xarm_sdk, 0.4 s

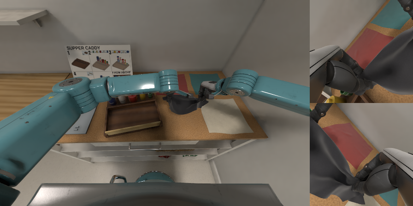R 501 -247 941, 1 0 -100, 99 14 1, 0, tips 15 39 125, 22 51 126, 5 51 126. L 512 -76 937, 2 0 -100, -98 18 -2, 0, tips 15 -38 126, 20 -52 126, 7 -50 127. Base. Head 0 52. Camera 143 0 1357, 62 0 -79, 0 -100 0
right.set_servo_cartesian([501.0, -247.0, 940.6, 179.6, -0.1, 98.2])
right.set_gripper_position(0)
right.move_thumb(15.3, 39.2, 125.4)
right.move_index(21.9, 51.2, 125.9)
right.move_middle(4.9, 51.0, 126.0)
left.set_servo_cartesian([512.0, -76.4, 937.4, -178.9, 0.0, -100.1])
left.set_gripper_position(0)
left.move_thumb(14.6, -38.1, 125.7)
left.move_index(19.6, -51.7, 125.7)
left.move_middle(6.6, -50.3, 126.7)
base.move(0.0, 0.0, 0.0)
head.move(0.1, 52.0)

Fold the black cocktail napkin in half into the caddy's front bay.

right.set_servo_cartesian([502.1, -248.1, 928.0, 179.6, -0.1, 98.2])
right.move_thumb(18.5, 68.9, 111.8)
right.move_index(18.8, 30.4, 115.7)
right.move_middle(4.7, 41.0, 120.5)
left.move_thumb(17.9, -69.4, 111.5)
left.move_index(19.5, -32.5, 116.6)
left.move_middle(4.6, -38.0, 119.8)
base.move(0.0, -0.1, 0.0)
head.move(0.0, 52.0)
